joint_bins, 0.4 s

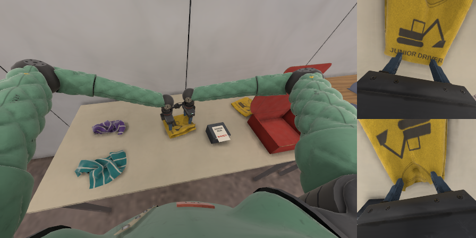R joints 83 43 -107 109 76 -70 -34, 701 -166 56, 0 0 -100, 97 22 0, 72. L joints 91 22 -118 106 82 -63 9, 667 -23 54, 0 0 -100, -97 -22 0, 72. Torso joints 760. Base. Head -9 49. Camera 143 -14 715, 65 -10 -76, -15 -99 0

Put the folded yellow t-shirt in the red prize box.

122 126 127 123 123 132 127 167 123 125 125 123 124 132 128 167 128 128 128 128 128 128
